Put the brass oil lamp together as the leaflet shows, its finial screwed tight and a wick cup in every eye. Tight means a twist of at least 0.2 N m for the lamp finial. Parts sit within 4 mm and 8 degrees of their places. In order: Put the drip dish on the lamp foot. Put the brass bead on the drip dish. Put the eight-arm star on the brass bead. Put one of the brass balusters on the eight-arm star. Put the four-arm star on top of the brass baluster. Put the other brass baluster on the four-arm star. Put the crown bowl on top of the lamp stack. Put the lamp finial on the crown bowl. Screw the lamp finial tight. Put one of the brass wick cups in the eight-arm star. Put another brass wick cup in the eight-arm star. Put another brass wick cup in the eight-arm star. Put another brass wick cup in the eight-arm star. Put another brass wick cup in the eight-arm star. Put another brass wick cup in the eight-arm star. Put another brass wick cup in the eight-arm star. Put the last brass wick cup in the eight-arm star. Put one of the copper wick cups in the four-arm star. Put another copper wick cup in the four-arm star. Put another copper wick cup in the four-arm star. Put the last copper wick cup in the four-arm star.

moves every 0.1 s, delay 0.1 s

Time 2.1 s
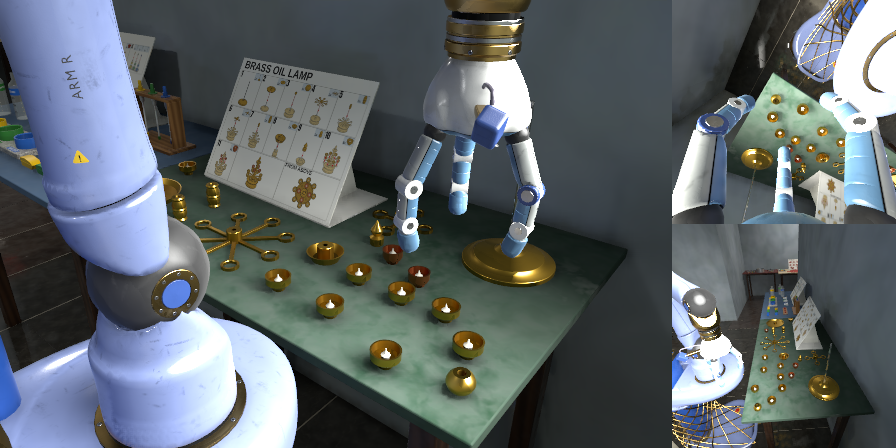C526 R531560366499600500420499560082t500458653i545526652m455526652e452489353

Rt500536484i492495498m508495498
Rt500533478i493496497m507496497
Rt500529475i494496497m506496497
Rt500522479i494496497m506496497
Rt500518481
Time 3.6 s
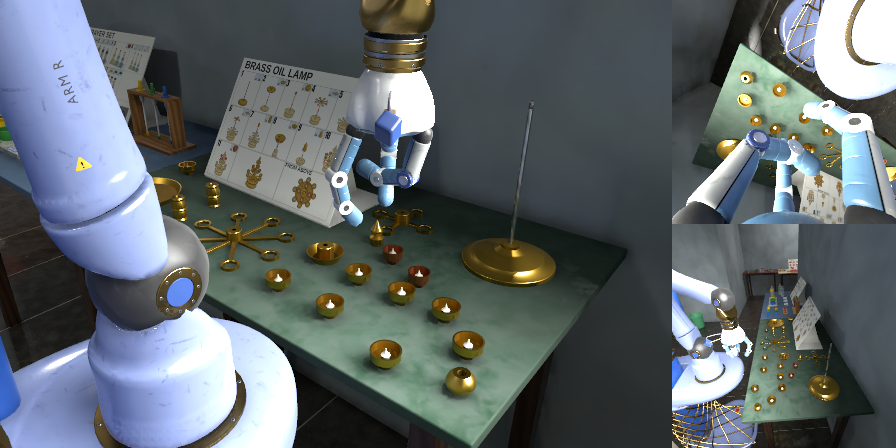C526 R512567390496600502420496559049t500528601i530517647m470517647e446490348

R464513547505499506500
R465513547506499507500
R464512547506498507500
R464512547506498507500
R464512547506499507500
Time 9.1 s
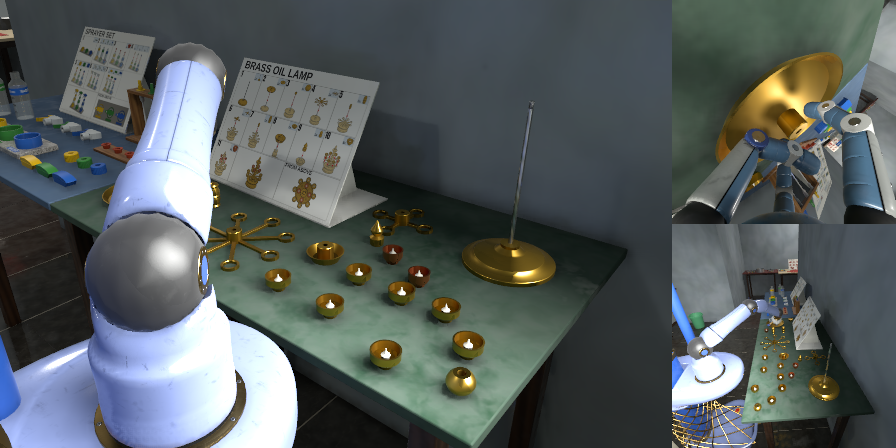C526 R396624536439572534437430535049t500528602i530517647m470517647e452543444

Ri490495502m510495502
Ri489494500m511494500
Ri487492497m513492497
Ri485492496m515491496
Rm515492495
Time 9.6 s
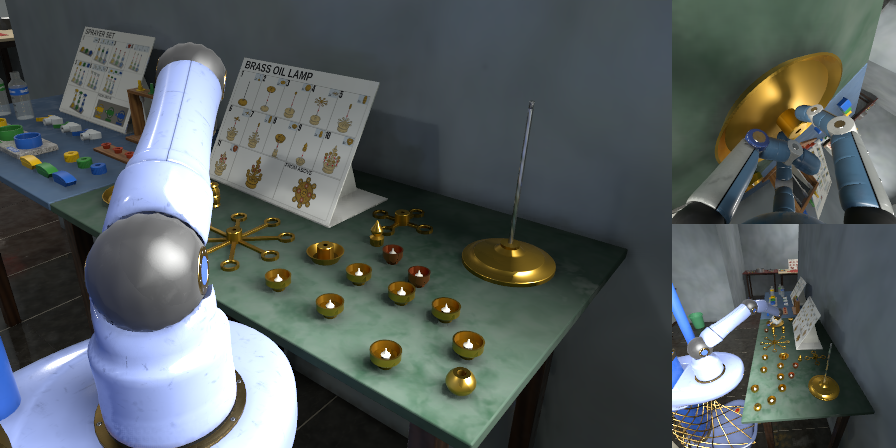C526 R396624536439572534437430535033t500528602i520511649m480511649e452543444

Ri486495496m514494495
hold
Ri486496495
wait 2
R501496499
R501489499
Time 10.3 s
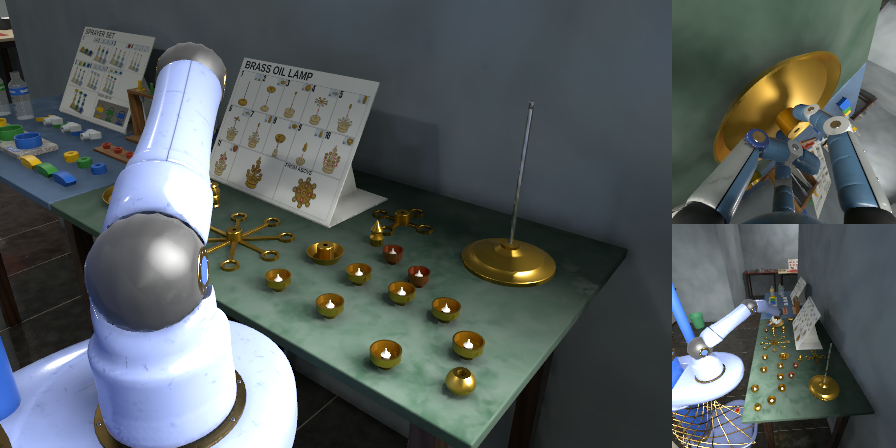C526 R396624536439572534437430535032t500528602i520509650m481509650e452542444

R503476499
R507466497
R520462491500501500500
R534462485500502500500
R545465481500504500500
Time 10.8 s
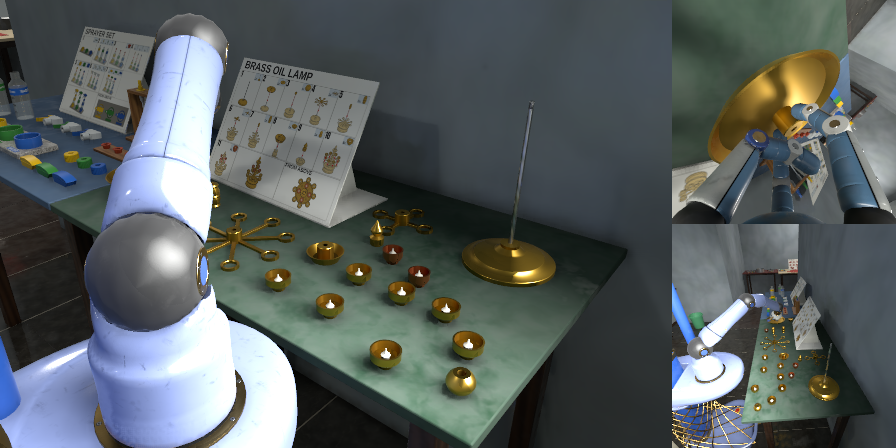C526 R402609534440572535437431536030t500528602i520507650m481505649e454533440

R550470479499505500500
R552474478499506501500
R553475478500507501500e520470471
R553476477500507500500
R553477477499508500500
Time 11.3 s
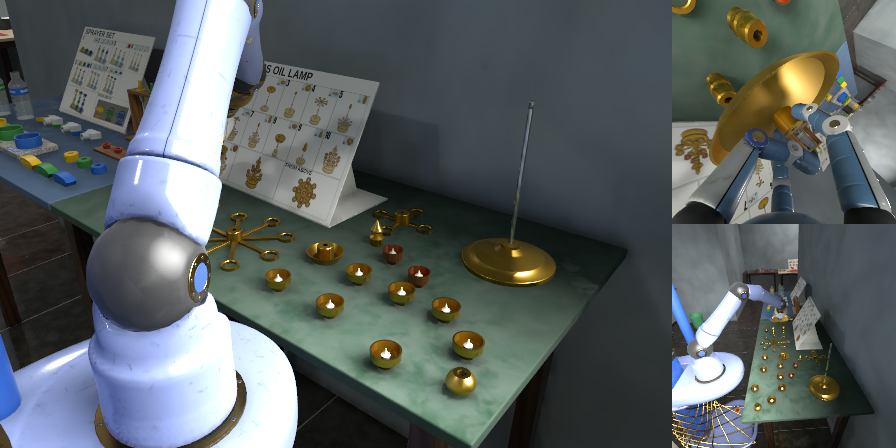C526 R429595523444571542443430542030t500528602i520507650m481505649e468514426

R553477477499509500500
R553476477500509500500
R553476477500509500500
R553476477500509501500
R553476477500509501500
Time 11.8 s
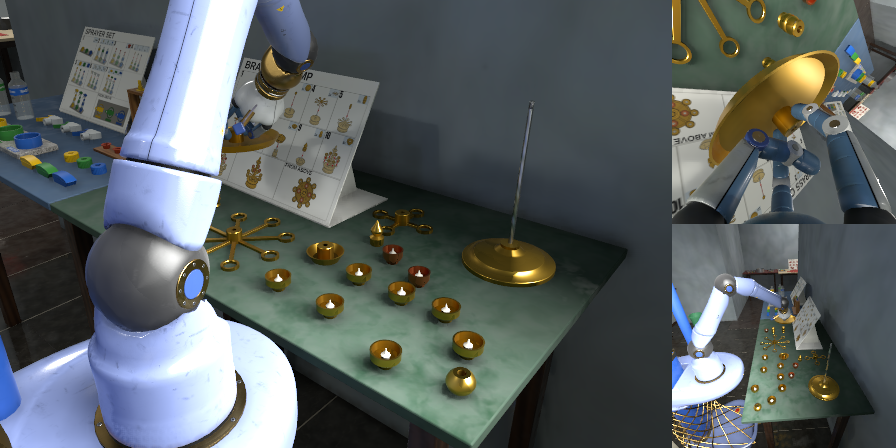C526 R457582511451571551451429551030t500528602i520507650m481505649e474502409

R553476477500509500500
R552476478499509500500
R552476478499509500500
R553476477500509500500
R553475477500509500500
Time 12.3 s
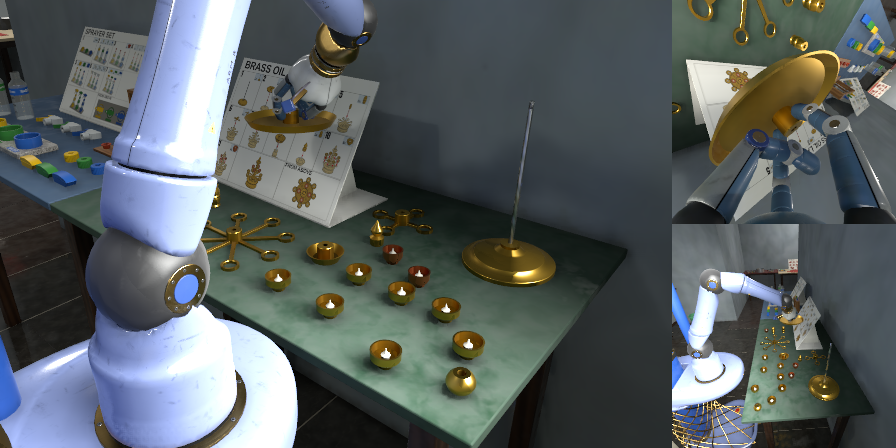C526 R485570499460571559460429558030t500528602i520507650m481504649e477496396

R552475477500509500500
R552476478500509500500
R552476478500509501500
R552476478500509501500
R552477477500509500500
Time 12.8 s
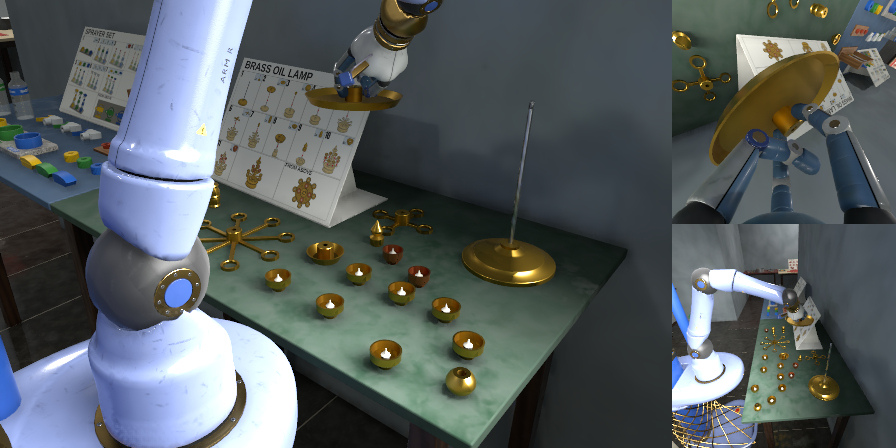C526 R513557488470570565471429564030t500528602i520507650m481504649e479494388

R552478477501509500500
R552478477501510500500
R552480477500510500500
R552481478500509500500
R554483478501508499500e521510505
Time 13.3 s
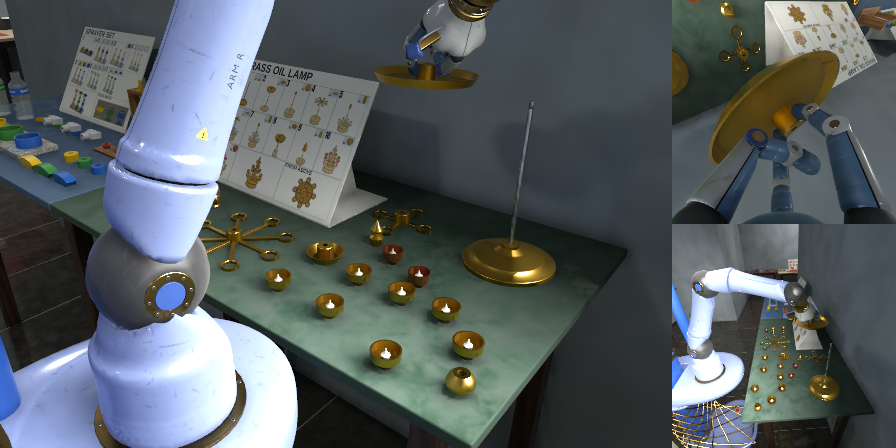C526 R542546476482570569483429568030t500528602i520507650m481504649e485495386

R554486477501507499500
R552490477501505500500
R549497479500504500500
R544504482500503500500
R532512487
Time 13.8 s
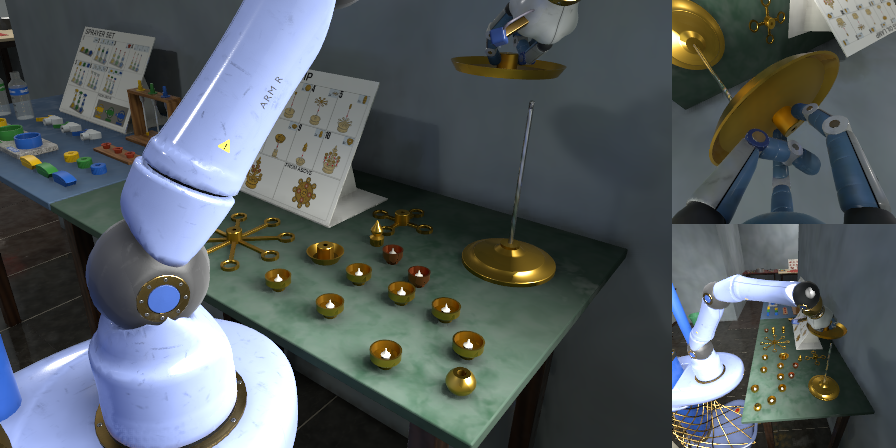C526 R570541464489570570489429569030t500528602i520507650m481504649e500503388

R521516491
R510515496
R503510498
R499505499
hold
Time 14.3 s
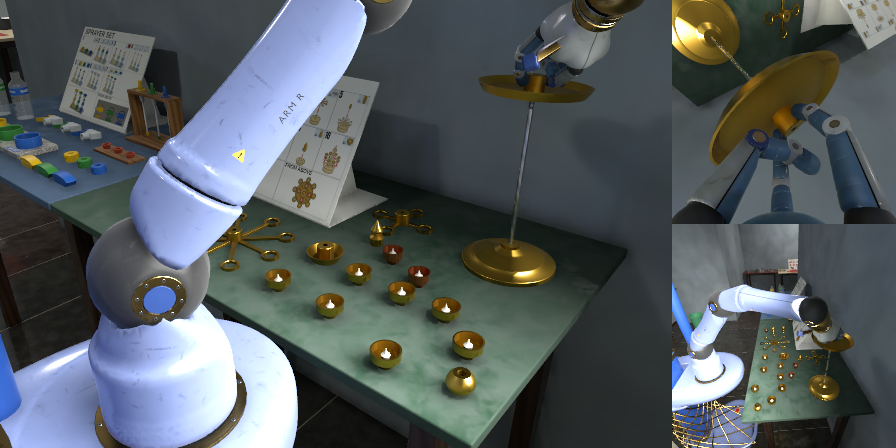C526 R578548461489570571490428569030t500528602i520507650m481504649e508509389

hold
R500499500
hold
R501500501
R501502501
R501505502
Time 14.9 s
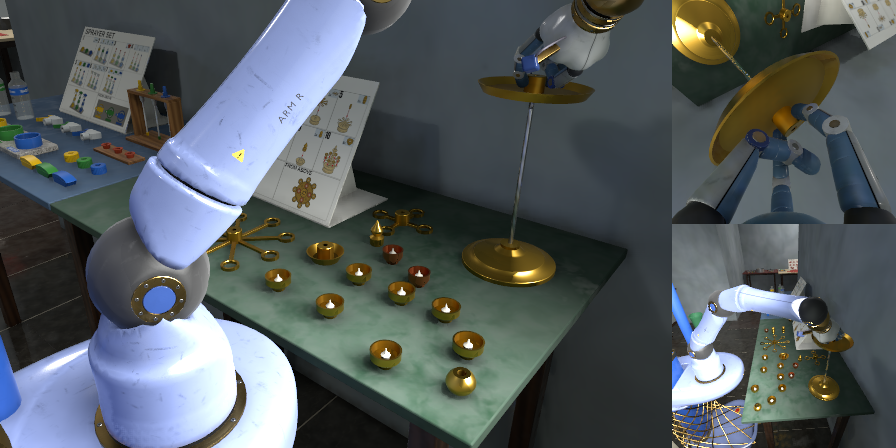C526 R578548461489570571490428569030t500528602i520507650m481504649e508509389

R501507502
R500508501
R500508500
R500505499
R500503499
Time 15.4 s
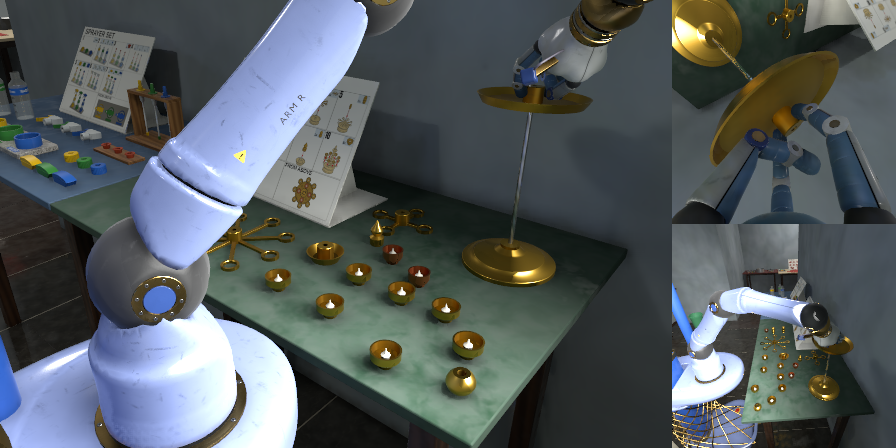C526 R578553462489570571490428569030t500528602i520507650m481504649e508509389

hold
hold
R500499500
hold
R500500500
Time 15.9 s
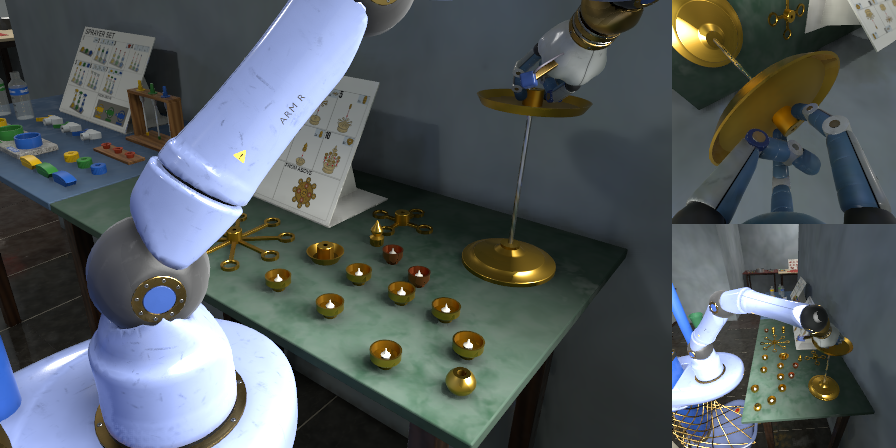C526 R578553462489570571490428569030t500528602i520507650m481504649e508509389

R500505500
R500512500
R500523499
R500534500
R501544500
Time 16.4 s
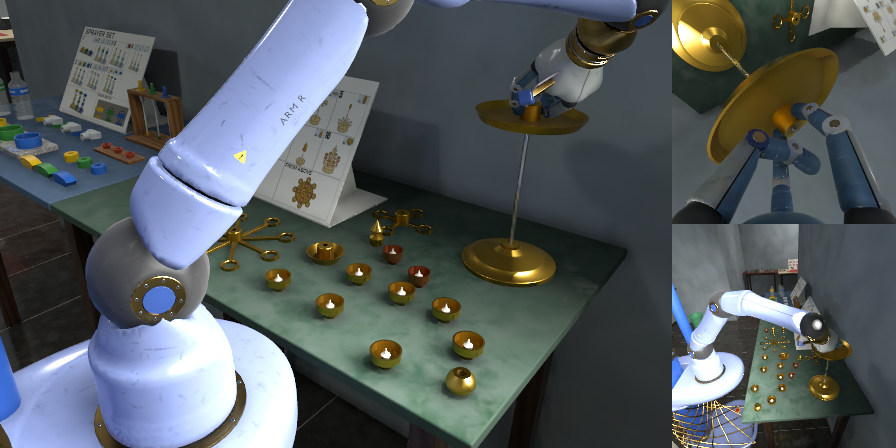C526 R578561462489570571490428569030t500528602i521506650m482504649e509509389

R501549500
R501552500
R501551500e510511506
R501551499e511513507
R500550500
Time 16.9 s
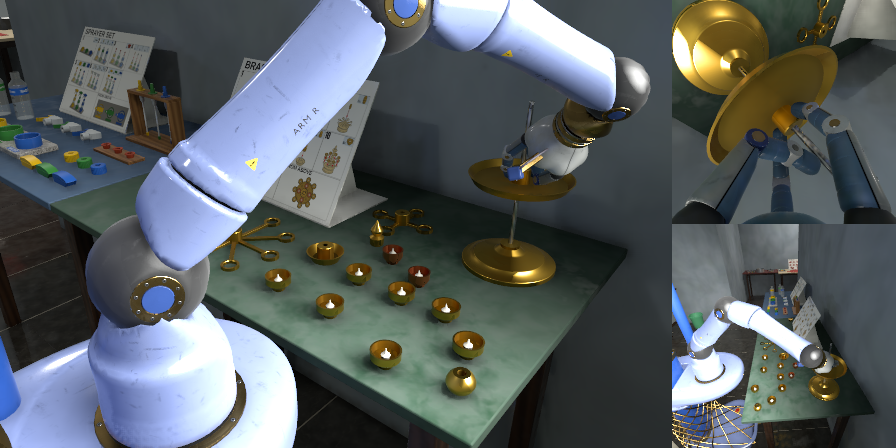C526 R578588462489569571490428569030t500528602i521505650m483504649e513514391

R500545500
R500539500
R501531500
R501525500
R500517499
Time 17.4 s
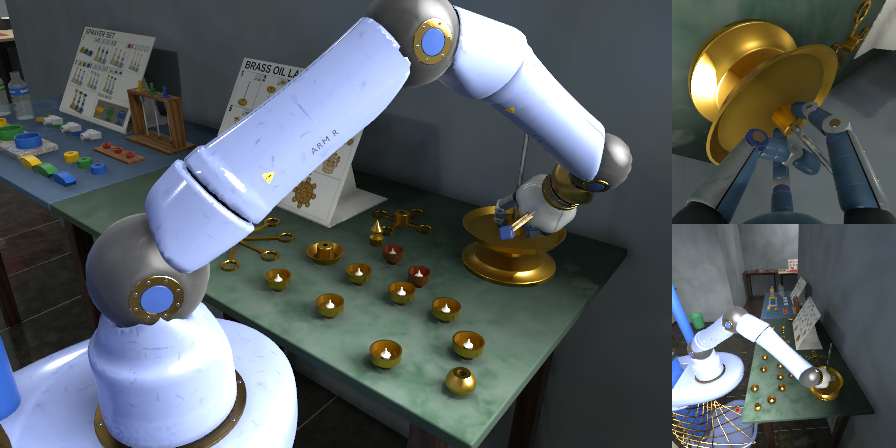C526 R578609462489570571490428569030t500528602i522505650m483504648e520522393

R500510500
hold
hold
R499500499
R498500498
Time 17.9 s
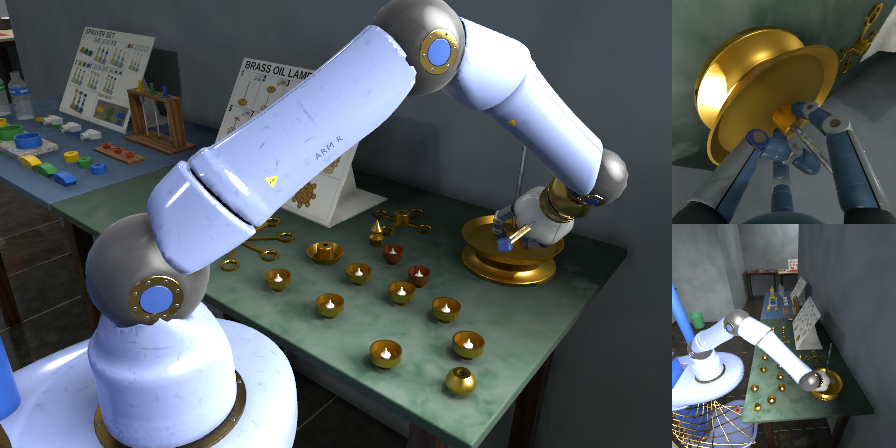C526 R578613461490570571490428569030t500528602i522506650m483504648e521524393

R496500497
R494500495501500500500
R491500493
R489500492
R487499492i491497496
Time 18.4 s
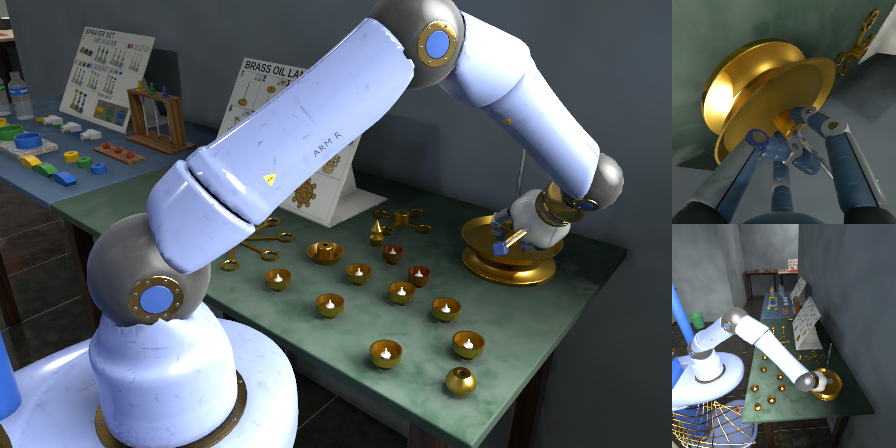C526 R576613459491569572490428568029t500528602i513507648m477507651e520522391

R485499493i494497497
R486501496i496498499
R491501497m509501497
R496500496m503499499
R497499497
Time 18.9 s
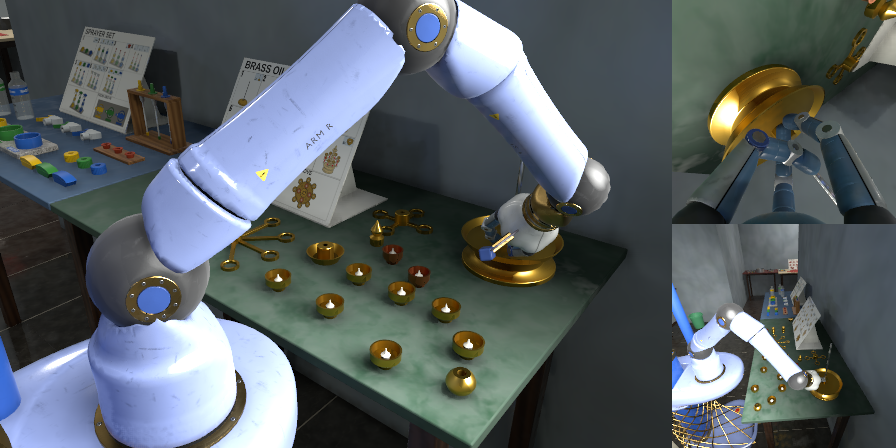C526 R570613456490569572490428568014t500528602i506504645m492504645e518518389

hold
R499500500t500500499
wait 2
R500495497t500469541i505503501m497503501
R501489494t500457544i510506501m492506501
R502478489498501500500t500456535i515508501m487508501
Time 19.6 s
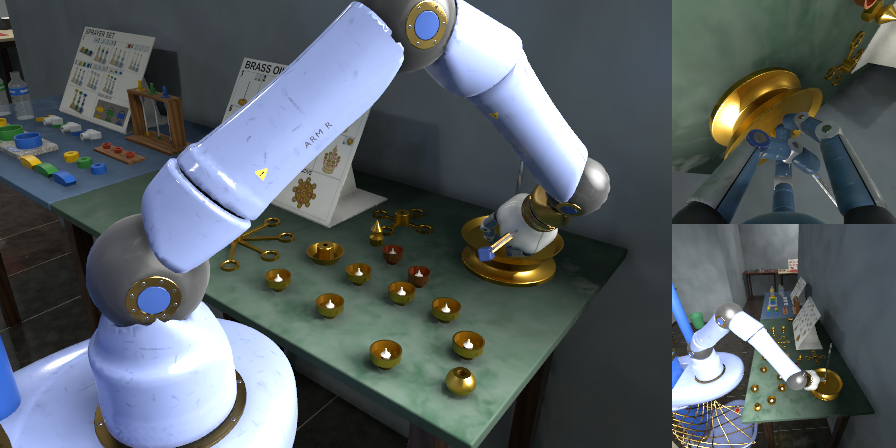C526 R570612455490569572490428568012t500525611i506504646m492504646e517517388

R502469487496503499500t500468511i516509500m485509500
R501461490491508498500t500480504
R501457496485514497500
R501456502482517497500
R501456506481518498500
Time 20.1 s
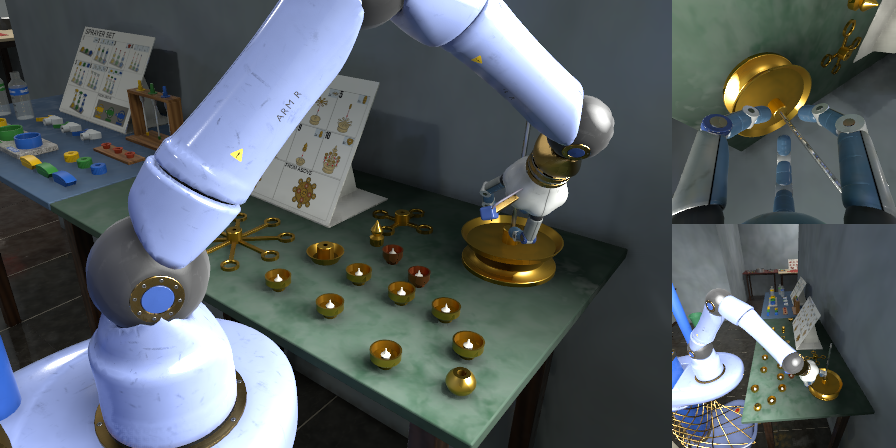C526 R571596450500578562497438578040t500473646i524514646m476514646e505506388

R502457508480518499500t500499500
R502457510479518500500e478500528
R503460510481517500500e487507529
R502464509483516501500
R502469507487512501500
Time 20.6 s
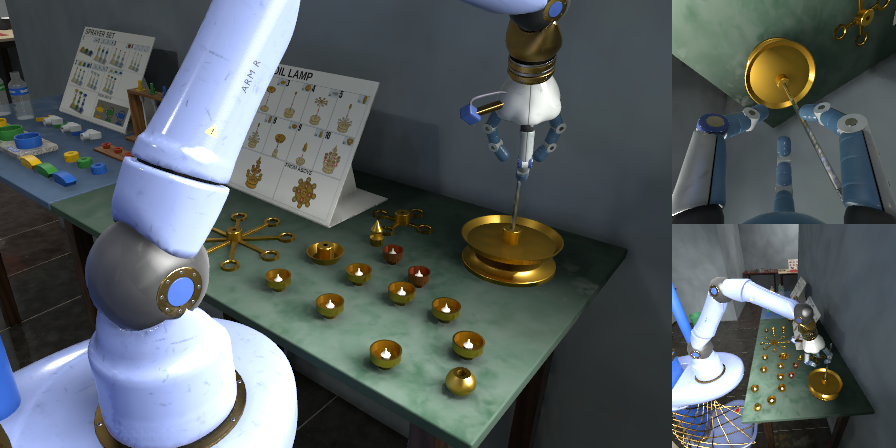C526 R572574453515594529523468592043t500471647i525515646m475515646e491502399

R502474507491507501500
R501482505495504501500
R500489503
R500495501
hold
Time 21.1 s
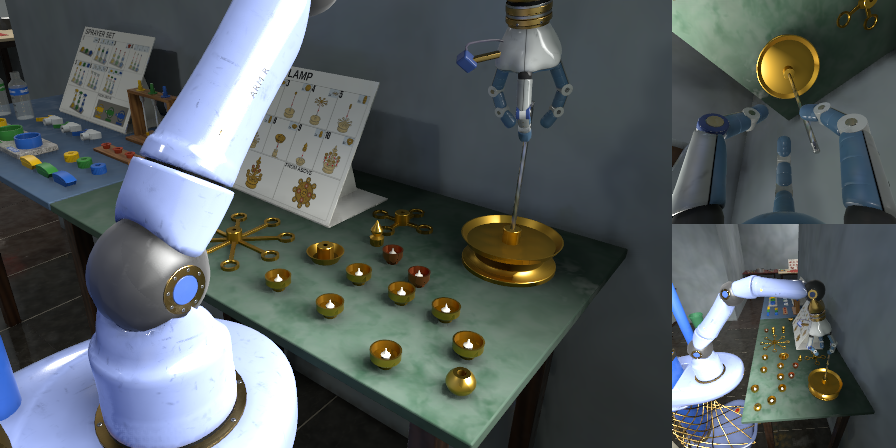C526 R573562455516598513536482591043t500471647i525515646m475515646e493507406

hold
hold
R501501506
R503503512
R506505517
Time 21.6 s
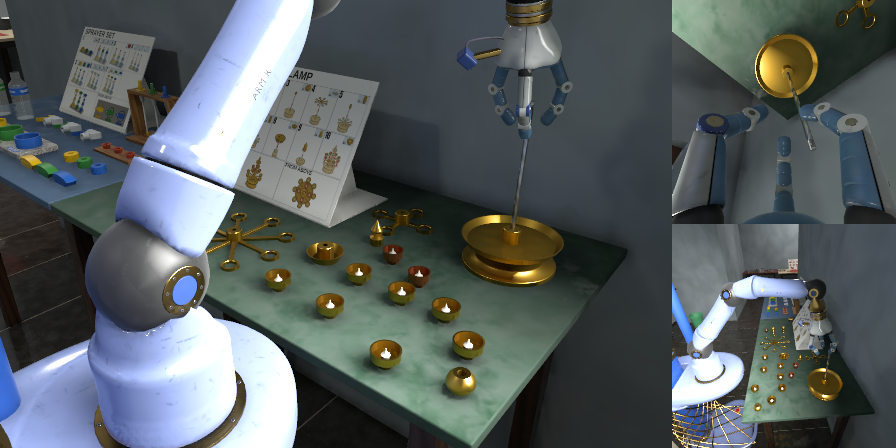C526 R574562456516598513536482592043t500471647i525515646m475515646e493508406

R507505518
R506505515
R504503510
R502501504
hold
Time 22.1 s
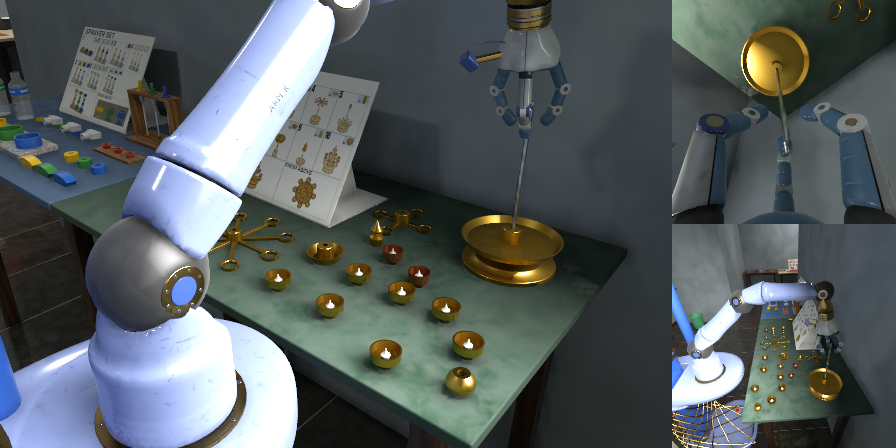C526 R576564464516598513536482592043t500471647i525515646m475515646e499515411

hold
Rt500503500i498499501m502499501
Rt500505500i496498501m504498501
Rt500505500i496498500m504498500
Rt500505500i495497500m505497500
Rt500505500i495497500m505497500
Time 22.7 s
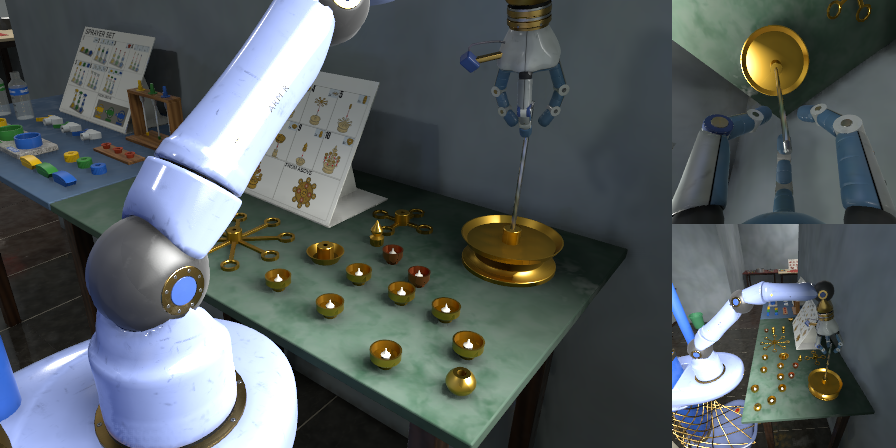C526 R576564464516598513536482592034t500476647i522513647m478513647e499515411

Rt500505500i495497500m505497500
Rt500505500i495497500m505497500
Rt500505500i495497500m505497500
Rt500505500i495497500m505497500
Rt500505500i495497500m505497500
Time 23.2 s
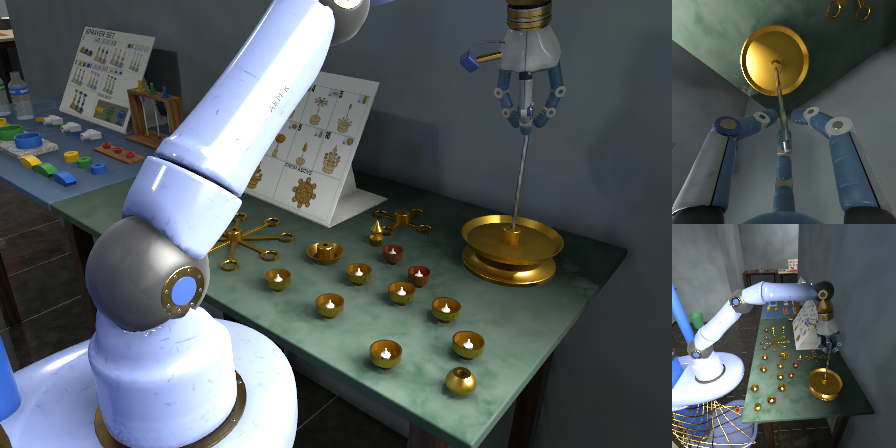C526 R576564464516598513536482592019t500484647i515509647m485509647e499515411

Rt500505500i495497500m505497500
Rt500505500i495497500m505497500
Rt500505500i494497499m504498499
Rt500505500i494497500m501499499
Rt500501499i498499499m504498498
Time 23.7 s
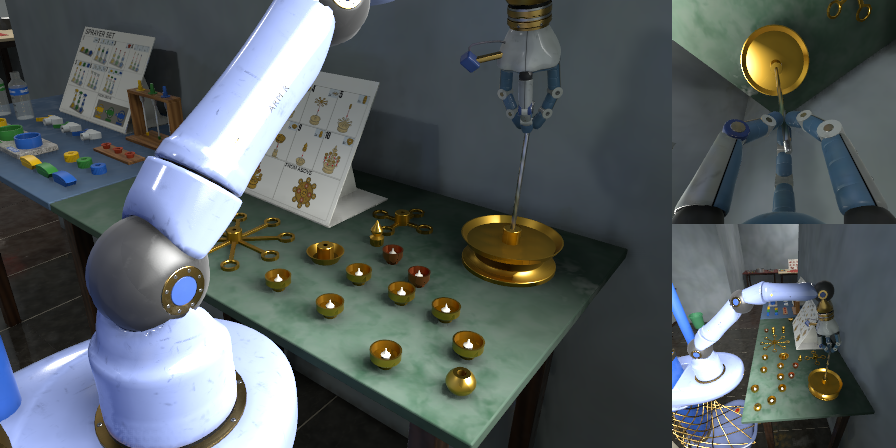C526 R577564464516598513536482592006t500491647i509505647m489506648e499515411

R500499500t500512493i484490489m519489488
R500497500t500521485i473484476m530482476
R500495500t500523485i471484475m531482474
R500493500t500525483i469484473m534481471
R500491500t500526481i467489472m537479465
R499489500t500529478i464488468m539477461
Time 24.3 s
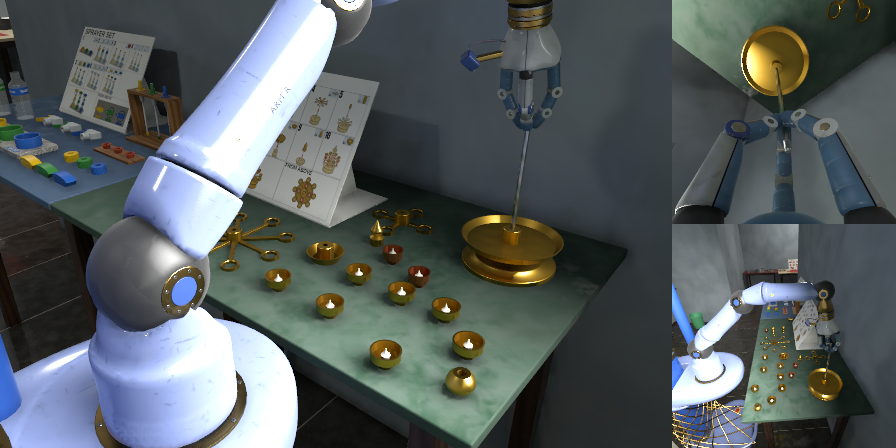C526 R577564464515598513536482592001t500493646i507498645m491505647e499515411

R499489500i463489467
R499492502i464485465m534485466
hold
R500499503
hold
